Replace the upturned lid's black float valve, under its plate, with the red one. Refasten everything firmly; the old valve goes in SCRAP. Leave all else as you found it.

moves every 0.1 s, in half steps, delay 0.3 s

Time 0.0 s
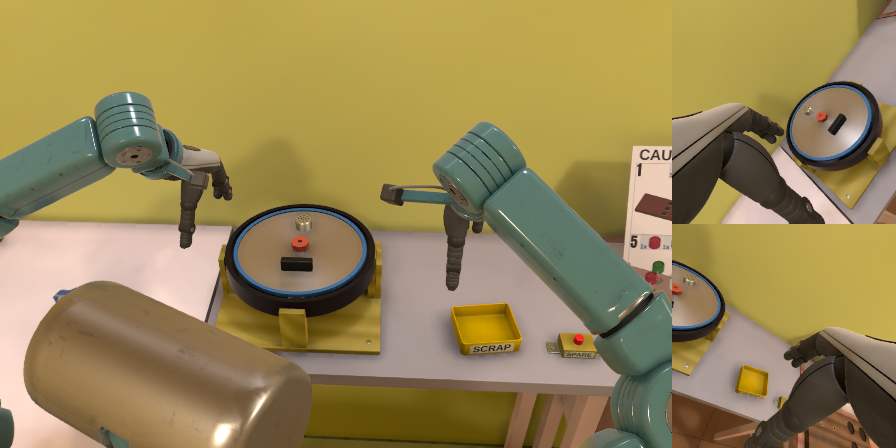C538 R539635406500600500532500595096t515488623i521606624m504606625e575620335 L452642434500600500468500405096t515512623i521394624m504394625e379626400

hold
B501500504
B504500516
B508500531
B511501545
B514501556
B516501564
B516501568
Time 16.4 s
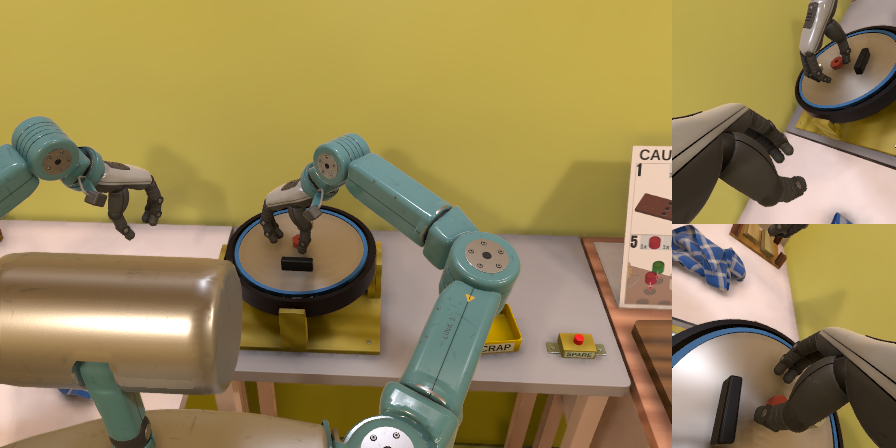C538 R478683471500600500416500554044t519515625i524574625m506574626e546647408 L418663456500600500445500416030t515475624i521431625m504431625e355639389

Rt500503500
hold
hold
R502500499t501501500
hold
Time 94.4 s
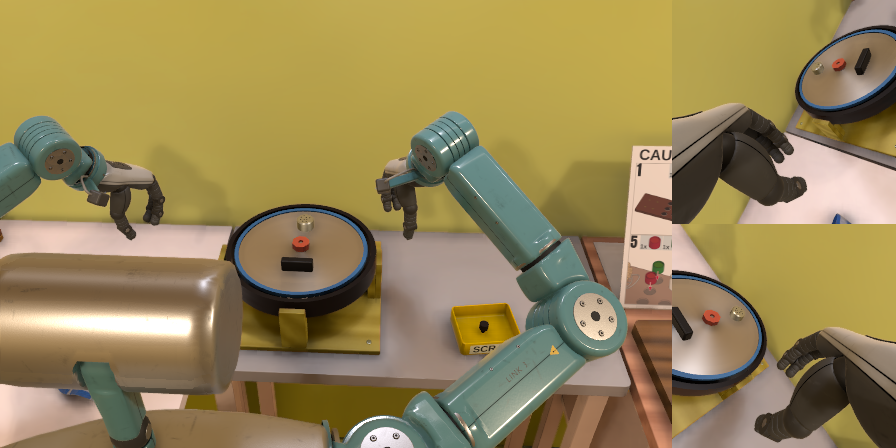C538 R524660457500600499474501597060t515509624i524584625m507584625e572648386 L419663456500600500445500416030t515476624i521430625m504430625e356638389

hold
hold
hold
hold
hold
hold
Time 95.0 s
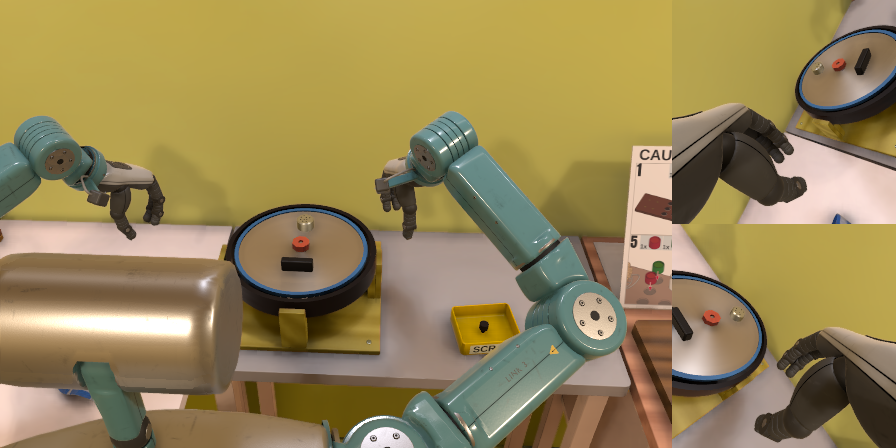C538 R524660457500600499474501597060t515509624i524584625m507584625e572648386 L419663456500600500445500416030t515476624i521430625m504430625e356638389

hold
hold
hold
hold
hold
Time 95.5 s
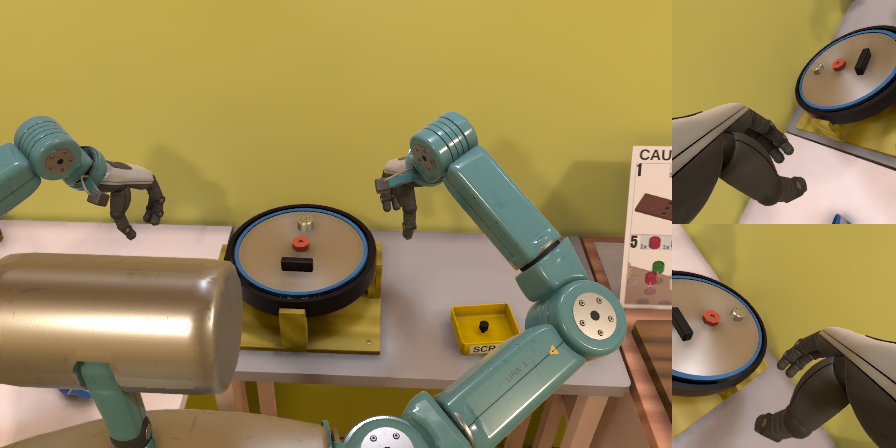C538 R524660457500600499474501597060t515509624i524584625m507584625e572648386 L419663456500600500445500416030t515476624i521430625m504430625e356638389

done
